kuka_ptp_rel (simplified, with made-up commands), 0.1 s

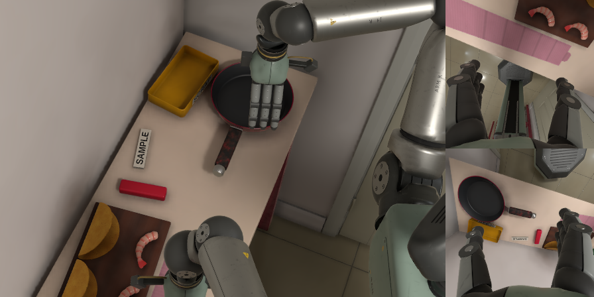R joints 14 141 -9 119 -69 47 27, 341 -463 1149, 0 -1 -100, 0 100 -1, 126, tips 0 -75 145, 23 74 147, 0 74 147, -23 74 147. L joints 130 5 -111 95 -69 38 -91, 484 -19 1071, 0 -1 -100, 0 -100 1, 126, tips 0 76 145, 23 -74 147, 0 -74 147, -23 -74 147. Torso joints 694. Base. Camera 488 476 2426, -4 -53 -85, -100 -2 7

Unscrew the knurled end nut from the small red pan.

R: PTP_REL {A1 0.00, A2 0.23, A3 0.71, A4 0.44, A5 -0.04, A6 0.18, A7 0.73}
L: PTP_REL {A1 0.00, A2 0.76, A3 -0.01, A4 0.62, A5 0.11, A6 -0.21, A7 -0.06}
SET_base({forward 0.0, left -1.0, turn_left -0.04})
